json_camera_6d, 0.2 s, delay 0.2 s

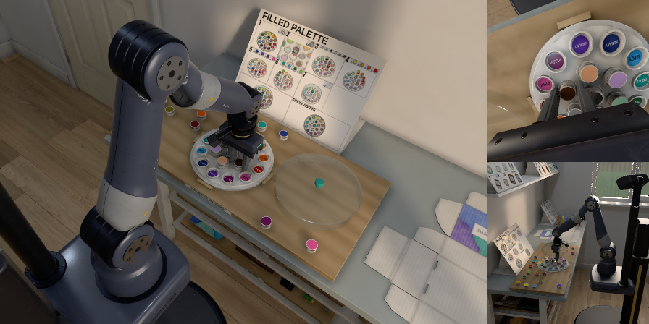R -13 0 1063, -6 64 76, -80 -48 34, 33. Base. Camera 867, 6 -64 -76
{"arm": {"position": [-0.013, 0.000, 1.063], "rotation": [-0.591, 0.593, -0.547, -0.804, -0.484, 0.344], "gripper": 0.033}, "base": [0.000, 0.000, 0.000]}

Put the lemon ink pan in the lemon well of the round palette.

{"arm": {"position": [-0.035, -0.042, 1.064], "rotation": [-0.591, 0.594, -0.546, -0.805, -0.484, 0.345], "gripper": 0.038}, "base": [0.000, 0.000, 0.000]}
